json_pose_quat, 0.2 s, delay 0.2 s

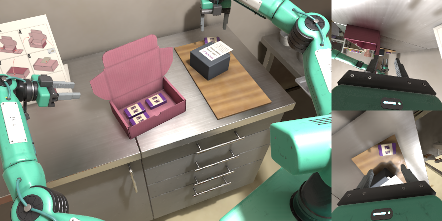R 752 -402 124, -1 0 -100, -56 -83 0, 81. L 768 215 134, -7 -86 -50, 100 -8 0, 48. Base. Camera 48 333 786, 54 -36 -76, -60 -80 -4
{"right": {"position": [0.752, -0.402, 0.124], "rotation": [0.000, 0.957, -0.291, -0.005], "gripper": 0.081}, "left": {"position": [0.768, 0.215, 0.134], "rotation": [0.337, 0.637, 0.588, -0.368], "gripper": 0.048}, "base": [0.000, 0.000, 0.000]}

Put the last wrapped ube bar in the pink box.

{"right": {"position": [0.777, -0.434, 0.124], "rotation": [0.004, 0.949, -0.314, 0.000]}, "left": {"position": [0.769, 0.216, 0.134], "rotation": [0.337, 0.637, 0.587, -0.369]}}
